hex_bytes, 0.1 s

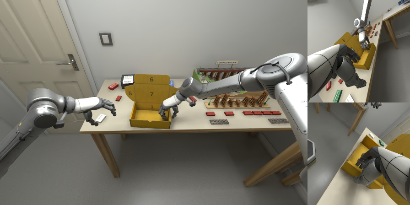R 91 578 523, 5 100 0, -100 5 0, 34, tips 14 26 134, 25 76 135, 6 76 135, -12 76 131. L -225 447 395, 21 97 15, -78 26 -58, 72, tips 11 -7 134, 25 -95 136, 7 -95 136, -11 -95 132. Base. Camera 1481, 0 66 75, 100 0 0

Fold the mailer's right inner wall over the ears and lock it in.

7E77D975C7AD7FD801AC38008008008008008008008008008008008008008057FE8008008004DB800800800800800800800800800800800800800800800
